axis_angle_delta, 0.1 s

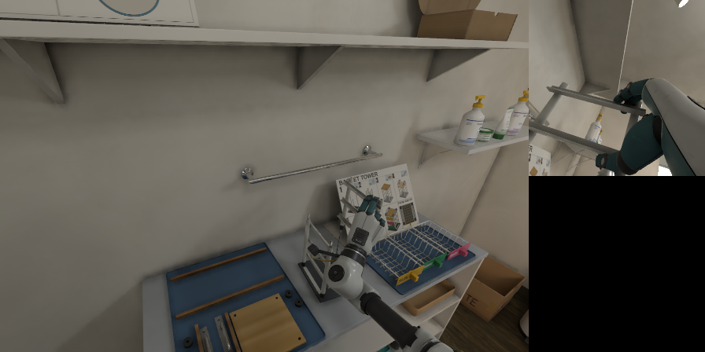R 413 -651 307, 36 -93 -8, -2 -9 100, 70, tips 15 4 124, 23 93 125, 6 86 125, -10 43 56, -22 42 51. Base. Head -33 26. Camera 77 -56 734, 75 -49 -45, -54 -84 1

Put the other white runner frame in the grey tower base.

position: 0.0 0.0 -3.5; rotation: 0.63 -0.46 0.62 0.1; gripper: 5.5; thumb: 0.2 2.8 -0.3; index: -0.1 -1.8 0.0; middle: -0.1 -0.7 -0.1; ring: 0.0 0.0 0.0; little: 0.0 0.0 0.0
base: 0.0 0.0 0.0
